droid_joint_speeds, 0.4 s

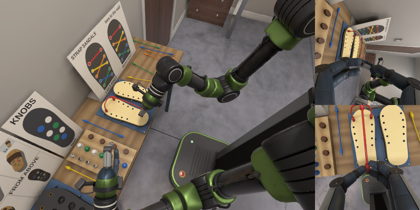R joints -34 9 122 22 -91 128, 467 64 949, 32 -1 -95, -4 -100 -1, 5, tips 0 -12 145, 12 11 147, -12 9 146. L joints 42 5 105 120 -98 112, 479 275 1050, 41 -87 -26, 5 -27 96, 27, tips 0 22 129, 12 -21 131, -12 -21 131. Torso joints 589. Base. Camera 304 363 1586, 16 -46 -87, -93 -37 3

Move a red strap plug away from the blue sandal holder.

[0.59, -0.31, 0.33, 0.28, -0.04, -0.53, 1.00, 0.000, 0.000, 0.000, 0.000, -0.003, -0.003, 0.000, 0.000, 0.000, 0.00, 0.00, 0.00, 0.00, 0.00, 0.00, 0.79, 0.000, 0.000, 0.000, 0.000, 0.000, 0.000, 0.000, 0.000, 0.000, 0.000, 0.000, 0.000, 0.000]
